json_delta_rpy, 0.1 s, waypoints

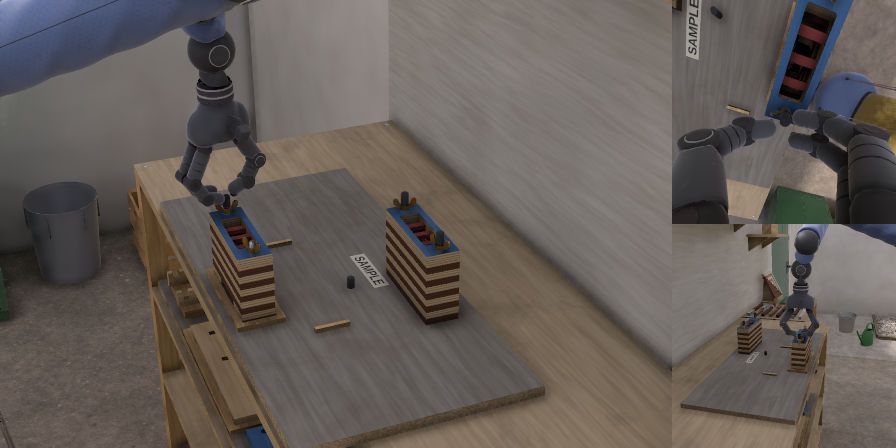R 611 -41 175, 1 1 -100, -97 -25 -1, 16, tips 0 -21 159, 15 19 161, -15 16 160. Base. Camera 200 -1721 1025, 30 83 -47, 93 -36 -3

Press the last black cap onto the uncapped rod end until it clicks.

{"arm": {"position": {"x": 0.6, "y": -0.1, "z": -1.0}, "rotation": {"roll": 0.0, "pitch": -0.1, "yaw": -0.7}, "grip": 0.11, "thumb": {"thumb_x": 0.0, "thumb_y": 0.3, "thumb_z": 0.6}, "index": {"index_x": 0.0, "index_y": -0.4, "index_z": -0.1}, "middle": {"middle_x": 0.0, "middle_y": 1.4, "middle_z": 0.5}}}
